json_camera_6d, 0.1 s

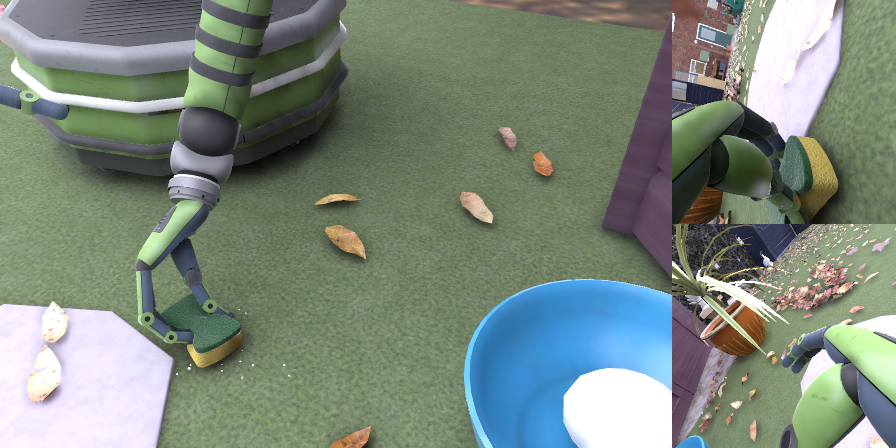R -305 -69 514, 85 52 -4, -42 63 -66, 118, tips 15 -28 141, 23 110 144, 6 110 144. L -170 126 715, 38 92 9, 77 -37 53, 42, tips 15 -8 146, 24 -65 145, 6 -64 145. Camera 559, -3 -79 -61
{"right": {"position": [-0.305, -0.069, 0.514], "rotation": [0.320, -0.575, -0.753, -0.416, 0.629, -0.657], "gripper": 0.118, "thumb": [0.015, -0.028, 0.141], "index": [0.023, 0.110, 0.144], "middle": [0.006, 0.110, 0.144]}, "left": {"position": [-0.170, 0.126, 0.715], "rotation": [-0.518, 0.130, 0.846, 0.767, -0.367, 0.526], "gripper": 0.042, "thumb": [0.015, -0.008, 0.146], "index": [0.024, -0.065, 0.145], "middle": [0.006, -0.064, 0.145]}}

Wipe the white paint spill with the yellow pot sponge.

{"right": {"position": [-0.305, -0.069, 0.514], "rotation": [0.320, -0.576, -0.752, -0.416, 0.628, -0.658], "gripper": 0.118, "thumb": [0.015, -0.028, 0.141], "index": [0.023, 0.110, 0.144], "middle": [0.006, 0.110, 0.144]}, "left": {"position": [-0.169, 0.124, 0.713], "rotation": [-0.513, 0.123, 0.850, 0.768, -0.378, 0.518], "gripper": 0.027, "thumb": [0.015, -0.011, 0.146], "index": [0.023, -0.060, 0.144], "middle": [0.006, -0.060, 0.144]}}
